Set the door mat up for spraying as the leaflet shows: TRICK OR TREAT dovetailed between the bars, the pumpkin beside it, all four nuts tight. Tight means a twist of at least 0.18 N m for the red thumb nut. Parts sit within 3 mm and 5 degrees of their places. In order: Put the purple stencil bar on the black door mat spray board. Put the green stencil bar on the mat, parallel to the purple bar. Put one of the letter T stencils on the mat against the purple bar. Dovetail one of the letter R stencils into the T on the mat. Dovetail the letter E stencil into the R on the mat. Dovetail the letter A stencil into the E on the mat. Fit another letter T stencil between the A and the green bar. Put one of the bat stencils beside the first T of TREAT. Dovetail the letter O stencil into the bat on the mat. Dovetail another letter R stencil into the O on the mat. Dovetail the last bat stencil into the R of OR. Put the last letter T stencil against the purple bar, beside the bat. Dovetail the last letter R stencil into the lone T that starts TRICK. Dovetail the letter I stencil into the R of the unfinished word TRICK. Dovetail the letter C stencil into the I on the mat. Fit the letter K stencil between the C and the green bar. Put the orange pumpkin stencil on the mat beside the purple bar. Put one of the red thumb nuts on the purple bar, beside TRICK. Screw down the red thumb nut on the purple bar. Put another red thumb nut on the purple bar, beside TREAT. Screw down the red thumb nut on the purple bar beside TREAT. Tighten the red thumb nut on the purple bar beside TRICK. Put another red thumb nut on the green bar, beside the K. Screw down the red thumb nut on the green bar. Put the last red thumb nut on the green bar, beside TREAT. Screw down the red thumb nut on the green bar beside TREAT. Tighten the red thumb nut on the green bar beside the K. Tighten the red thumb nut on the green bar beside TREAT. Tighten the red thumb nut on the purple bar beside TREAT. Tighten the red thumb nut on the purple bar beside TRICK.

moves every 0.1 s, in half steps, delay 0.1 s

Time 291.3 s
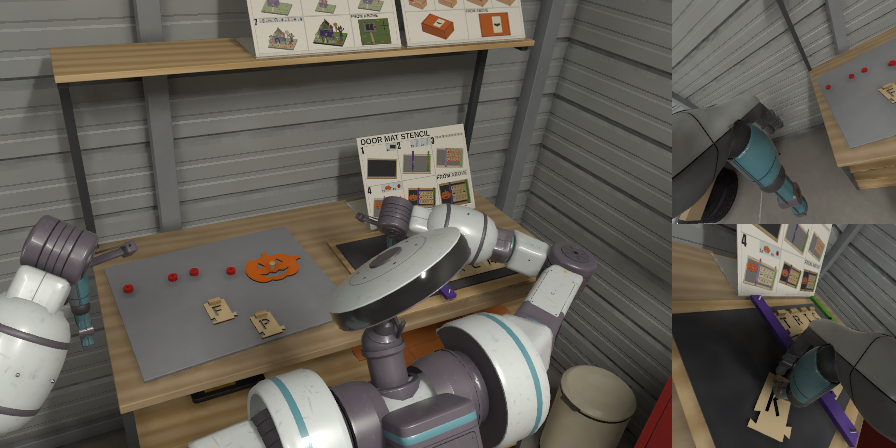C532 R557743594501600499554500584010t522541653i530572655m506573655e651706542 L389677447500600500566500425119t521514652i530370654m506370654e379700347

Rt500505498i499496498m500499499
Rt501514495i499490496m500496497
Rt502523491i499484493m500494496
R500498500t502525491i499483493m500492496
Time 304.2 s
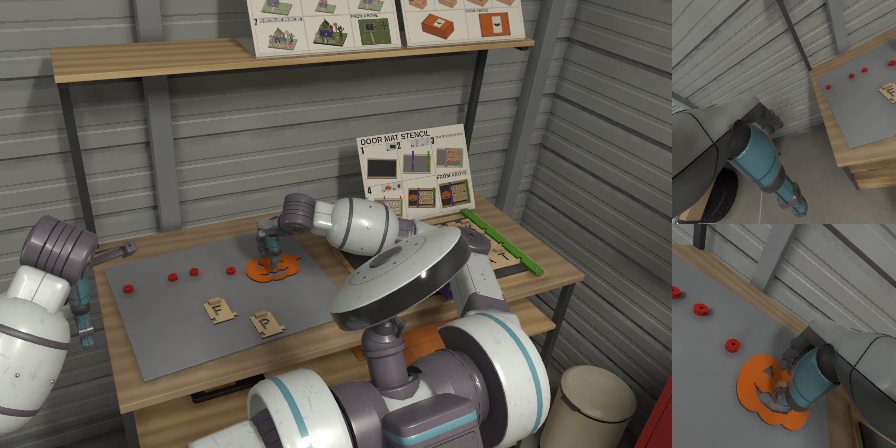C532 R464742591497600507453492588031t522532653i529584654m506583655e592711562 L389677447500600500566500425119t521514652i530370654m506370654e379700347

R500516500
hold
Rt500502500m500497500
Rt500505500i500496501m500494500
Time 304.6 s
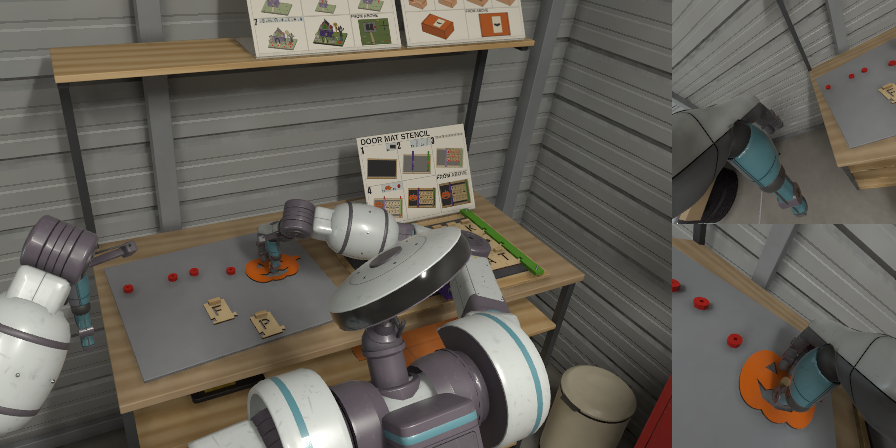C532 R464745591497600507453492588030t522533653i529584654m506583655e592713562 L389677447500600500566500425119t521514652i530370654m506370654e379700347

Rt500505500
Rt500506500i500495500m500494500
Rt500505500i500494500m500494500
Rt500505500i500493500m500494500
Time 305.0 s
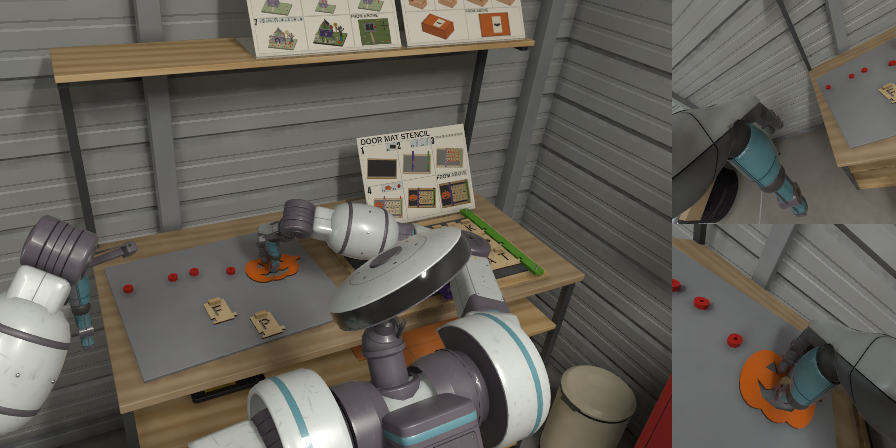C532 R464745591497600507453493588020t522537654i529579655m506576655e592713562 L389677447500600500566500425119t521514652i530370654m506370654e379700347

Rt500506500i500494500m500494500
Rt500506499i500493499m500499499
Rt500503499i500493499
Rt500501500i500494500
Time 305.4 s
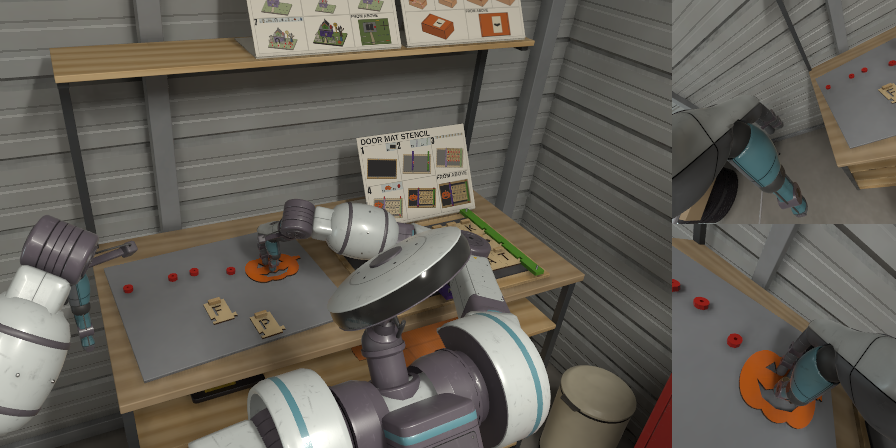C532 R464745591497600507453493588010t522541654i529572655m506572656e592713562 L389677447500600500566500425119t521514652i530370654m506370654e379700347

Ri500495500
Rt500505499i500498499m500498499
Rt501515496i500493497m500495498
Rt502524491i500488494m501491496
